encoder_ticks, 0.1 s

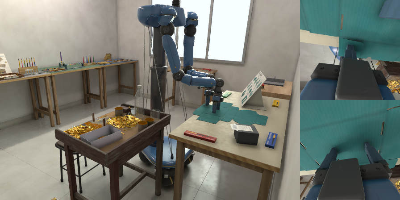R joints -21 11 78 0 -89 21, 473 -64 15, 1 0 -100, 0 -100 0, 90. L joints -30 -4 97 3 -91 30, 364 41 20, 1 -5 -100, 1 -100 5, 0. Torso joints 745. Base. Camera 905 -1683 596, -53 79 -30, 83 56 2
1808,2173,2935,2047,1038,2285,90,1711,1998,3152,2078,1013,2392,0,745,0,0,2048

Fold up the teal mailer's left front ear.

1809,2173,2915,2047,1056,2286,90,1713,2001,3192,2075,965,2392,1,744,0,0,2048
